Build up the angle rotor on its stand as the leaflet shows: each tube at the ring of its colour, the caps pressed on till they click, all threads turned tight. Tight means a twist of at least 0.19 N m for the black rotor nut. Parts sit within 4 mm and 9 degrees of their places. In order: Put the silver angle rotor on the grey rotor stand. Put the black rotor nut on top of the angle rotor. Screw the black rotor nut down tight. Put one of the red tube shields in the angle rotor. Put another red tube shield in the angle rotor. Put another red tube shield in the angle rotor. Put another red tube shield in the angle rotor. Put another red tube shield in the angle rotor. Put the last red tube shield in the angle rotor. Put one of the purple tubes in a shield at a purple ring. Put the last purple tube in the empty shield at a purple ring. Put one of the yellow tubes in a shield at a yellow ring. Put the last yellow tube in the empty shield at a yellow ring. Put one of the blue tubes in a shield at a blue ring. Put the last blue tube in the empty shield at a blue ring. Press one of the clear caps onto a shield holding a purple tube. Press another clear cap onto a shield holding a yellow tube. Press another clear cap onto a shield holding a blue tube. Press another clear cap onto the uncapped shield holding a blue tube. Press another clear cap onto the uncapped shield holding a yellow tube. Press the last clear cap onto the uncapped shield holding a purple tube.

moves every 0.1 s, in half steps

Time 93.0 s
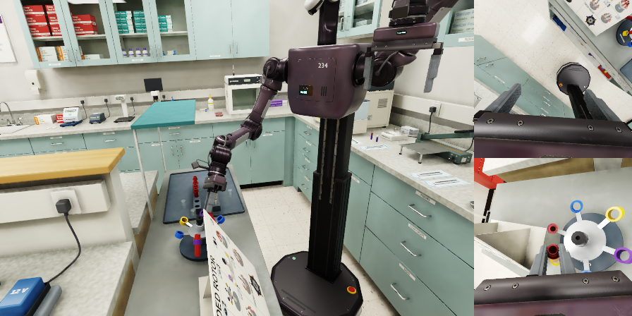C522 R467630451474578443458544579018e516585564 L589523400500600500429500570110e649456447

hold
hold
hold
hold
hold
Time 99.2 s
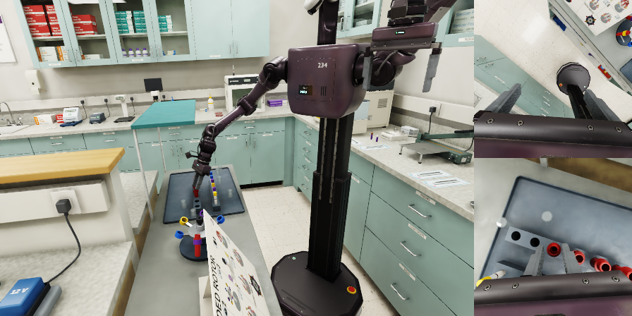C522 R442652539465591477446500584030e514565611 L589523400500600500429500570110e649456446

R502514502
R502506500
hold
hold
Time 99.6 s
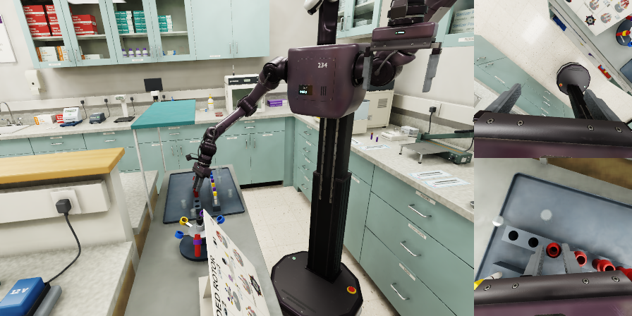C522 R442654539464591477446500584030e514565611 L589523400500600500429500570110e649456446

R502498502500500500479
hold
hold
hold
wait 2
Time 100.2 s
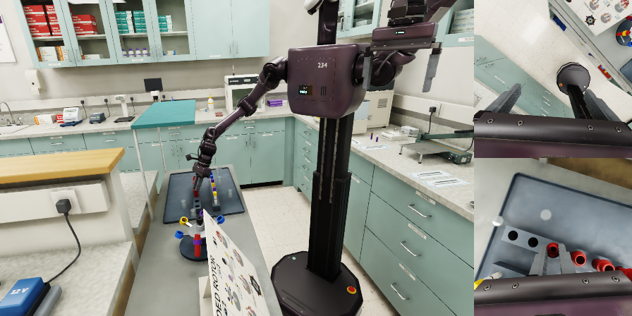C522 R442654539464591477446500584018e514565611 L589523400500600500429500570110e649456446

hold
hold
R504478501
R504456501e490482513
R502446500
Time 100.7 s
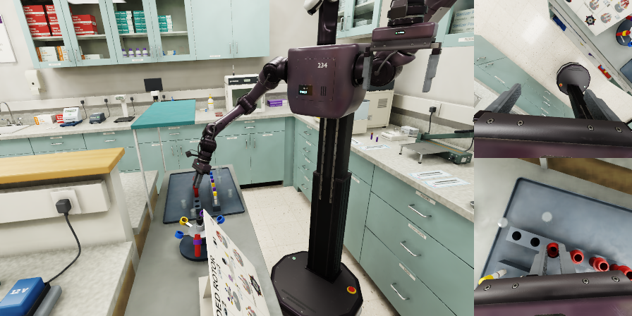C522 R442648539464590477446500584018e514563613 L589523400500600500429500570110e649456446

R503446494500498500500
R507446467499488506500
R509448435500478512500
R513458417502470516500
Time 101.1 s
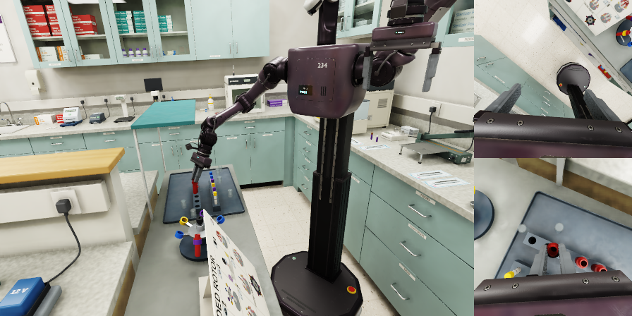C522 R443637530462588473436496577018e511561613 L589523400500600500429500570110e649456446

R515466407500466516500
R515472405500466518500
R517476405500466518500
R519478408500466518500
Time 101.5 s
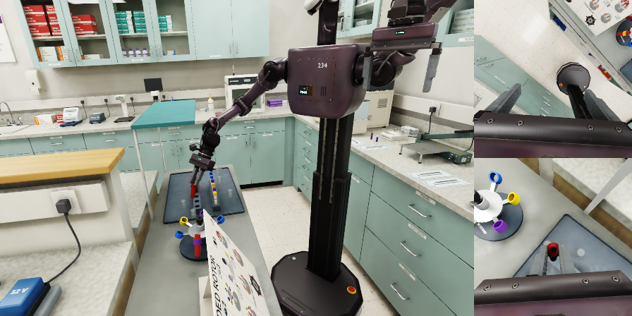C522 R446632509459583463420486558018e507564607 L589523400500600500429500570110e649456446

R517478407500468518500
R517480407500468518500
R517480405500466516500
R517480405500466516500
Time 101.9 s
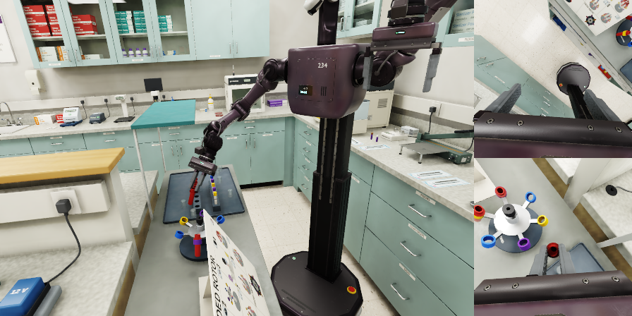C522 R449627487459578453410475536018e503568597 L589523400500600500429500570110e649456446

R517482405500466518500
R517484407500466518500
R515488407500468518500
R509496404500468518500
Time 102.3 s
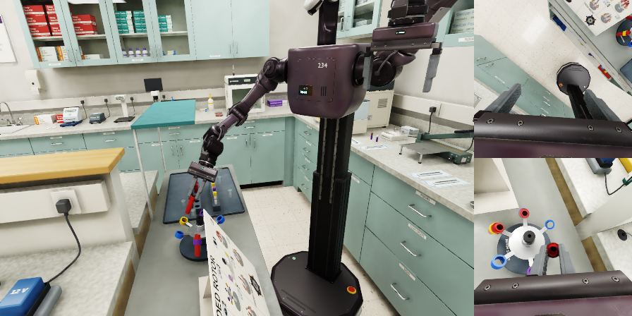C522 R452625466462573443408462512018e500571584 L589523400500600500429500570110e649456446

R505508406500468516500
R494522425498476512500
R489532450499486508500
R493522477
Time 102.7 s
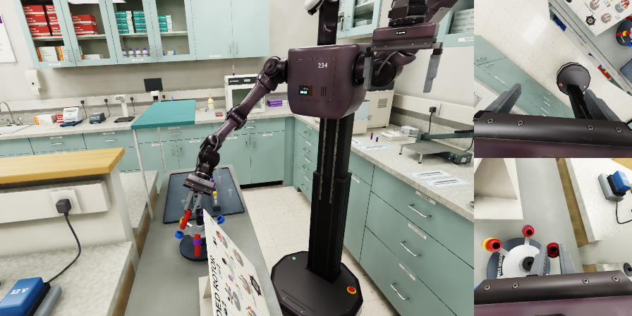C522 R451630451466570437411454498018e498573570 L589523400500600500429500570110e649456446

R498506498500498500500
hold
hold
hold
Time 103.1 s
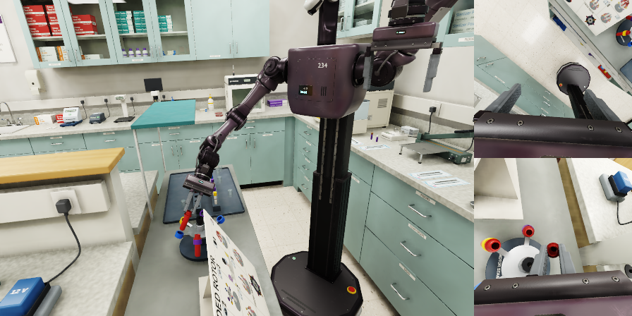C522 R451630451466570437411455497018e498573569 L589523400500600500429500570110e649456447

hold
R498500500
hold
hold
hold
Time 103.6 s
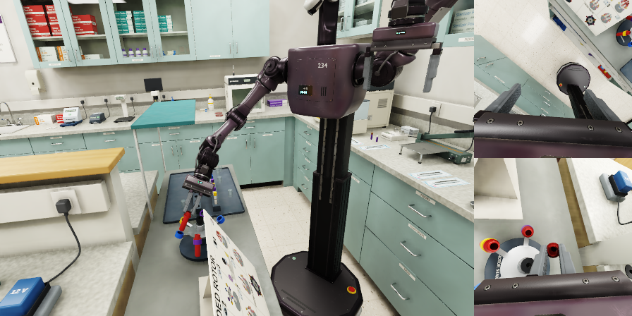C522 R450631451466570437411455497018e498573568 L589523400500600500429500570110e649456446

R497506504498500502500
R492514501496498501500
R490518497
R491518495
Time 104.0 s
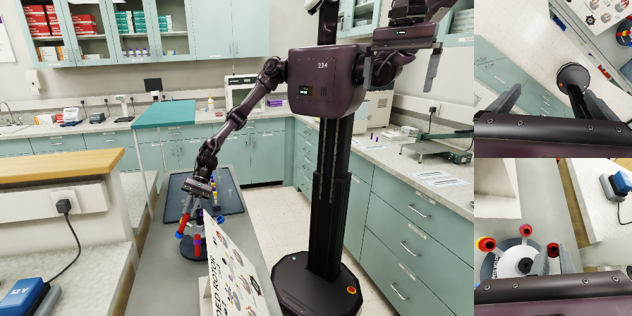C522 R448634450466569435411454498018e498573567 L589523400500600500429500570110e649456446

R489526492
R485532492
R483536492
R483534492
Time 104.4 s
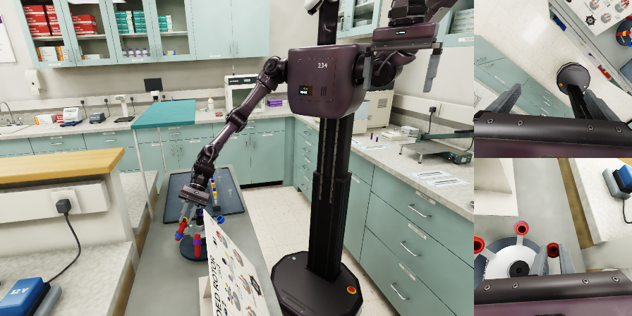C522 R445641448466569435411454498018e498574562 L589523400500600500429500570110e649456446

R487530494
R490520497500500500511
R496510499
R498502502
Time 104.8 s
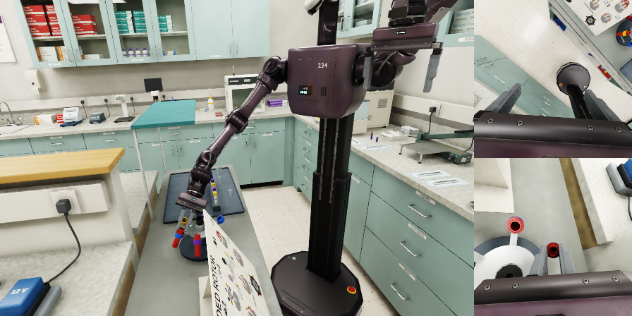C522 R443646447467569435411454497018e499574557 L589523400500600500429500570110e649456447

hold
hold
hold
hold
